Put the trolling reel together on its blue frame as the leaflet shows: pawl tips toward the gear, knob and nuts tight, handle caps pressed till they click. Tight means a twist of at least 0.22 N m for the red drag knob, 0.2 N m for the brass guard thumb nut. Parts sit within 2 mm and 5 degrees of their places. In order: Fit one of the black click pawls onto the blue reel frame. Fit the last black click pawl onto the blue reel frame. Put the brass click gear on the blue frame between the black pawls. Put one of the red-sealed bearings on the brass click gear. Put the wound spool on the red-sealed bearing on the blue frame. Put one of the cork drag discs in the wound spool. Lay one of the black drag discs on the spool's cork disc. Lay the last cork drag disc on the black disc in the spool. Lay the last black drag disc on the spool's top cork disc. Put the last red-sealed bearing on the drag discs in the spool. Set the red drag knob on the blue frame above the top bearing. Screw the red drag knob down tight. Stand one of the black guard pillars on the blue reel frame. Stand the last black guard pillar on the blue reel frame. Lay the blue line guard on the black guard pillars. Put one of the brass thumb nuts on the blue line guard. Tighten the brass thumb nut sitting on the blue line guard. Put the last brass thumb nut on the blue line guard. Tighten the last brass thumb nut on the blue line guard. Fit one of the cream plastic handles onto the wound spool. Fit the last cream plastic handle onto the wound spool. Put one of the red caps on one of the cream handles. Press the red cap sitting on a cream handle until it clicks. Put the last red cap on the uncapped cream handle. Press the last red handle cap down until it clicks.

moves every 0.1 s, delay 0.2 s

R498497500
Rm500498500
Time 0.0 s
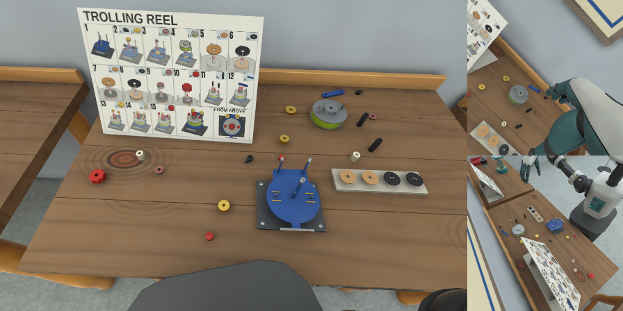C556 R583530316500600500482500598096t515488623i521606624m504606625r487607622l472604602e624529238

Ri498500500m500481499r500489501l500498501
Ri496500500m500456485r500458494l502476507
Ri495500500m502446462r502437467l506446496
Rm502461457r503451448l507440468
Ri498500500m502484471l505464455
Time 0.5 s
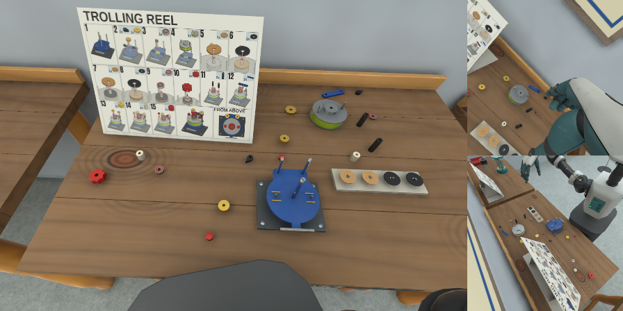C556 R583530316500600500482500598080t515488623i517606624m504559608r488560612l474574609e624530238

Rl501490466
Rm500499494l500501485
Rm500500495r500500498
Rr500501496l500501497 B498499502
Rr500501496 B493497508
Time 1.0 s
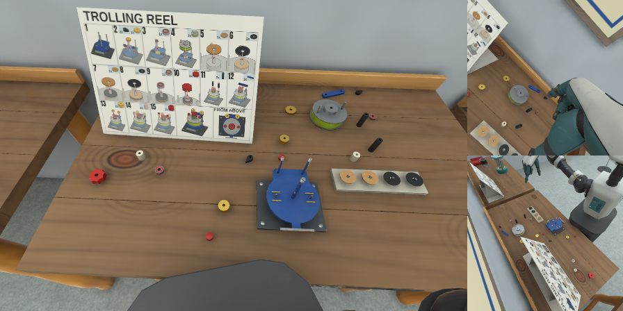C556 R583530316500600500482500598072t515488623i515605624m506543577r490539570l479538562e624530238

Rr500500498 B486495517
Rr500500499 B479492525
B472488532
B466485540
B461484546
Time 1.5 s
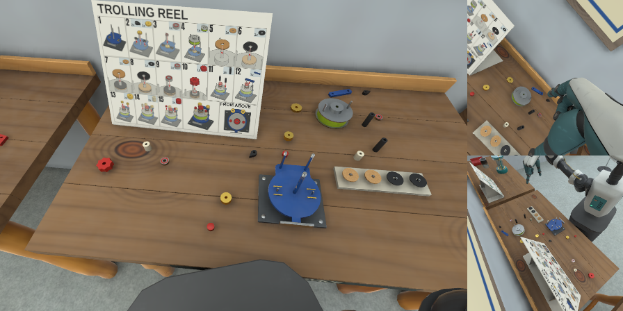C556 R583530315500600500482500598072t515488623i515606624m506544574r490540566l478539559e625530237

B457482551
B454480555
B451478558
B449477561
B449477561
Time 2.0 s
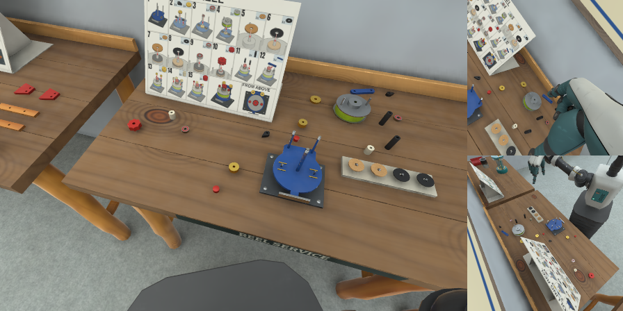C556 R583530316500600500482500598072t515488623i515606624m506544574r490540566l478539559e623530238

B449478561
B450479559
B452479557
B455480553
B459482549
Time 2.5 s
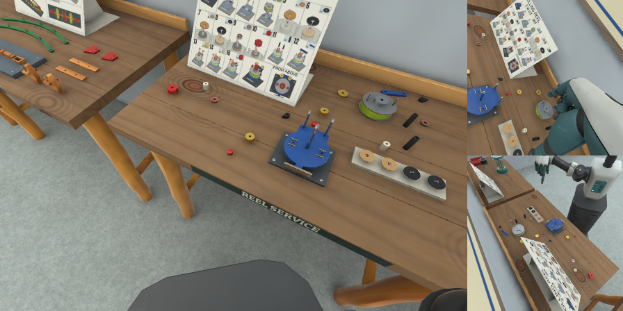C555 R583530316500600500482500598072t515488623i515606624m506544574r490540566l478539559e624530239

B464485543
B470487536
B476490528
B483493520
B490496512
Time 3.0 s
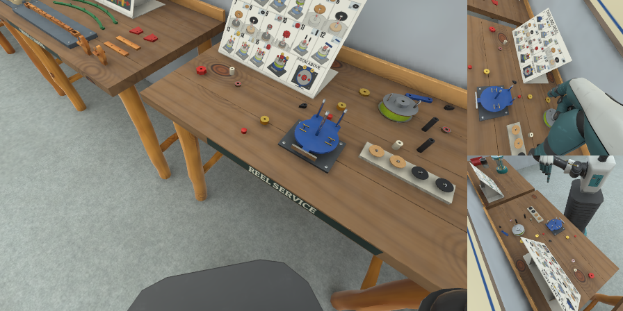C555 R583530316500600500482500598072t515488623i515606624m506544574r490540566l478539559e623530239

hold
hold
hold
hold
hold
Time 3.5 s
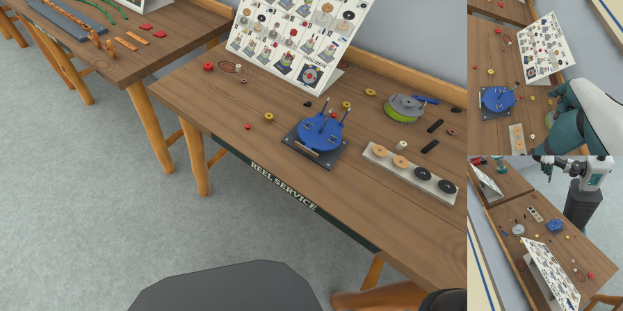C556 R583530315500600500482500598072t515488623i515606624m506544574r490540566l478539559e624530238

hold
R498494500e501500502
R498488499e500491498
R498480499e500480494
R497474499e498468489
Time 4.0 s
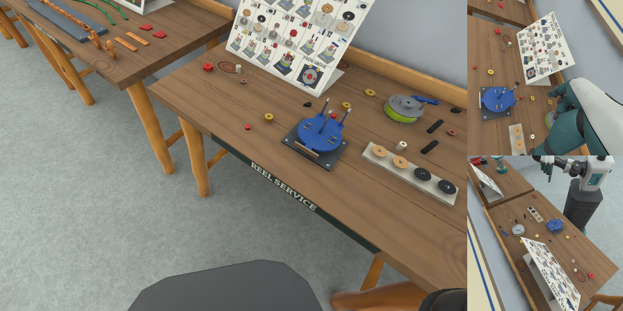C555 R583530316500600500482500598072t515488623i515606624m506544574r490540566l478539559e624529237

R497469500501500500500e494454481
R497468500e490449478
R497472501e493461487
R498476502e499473496
R499479502e503482502
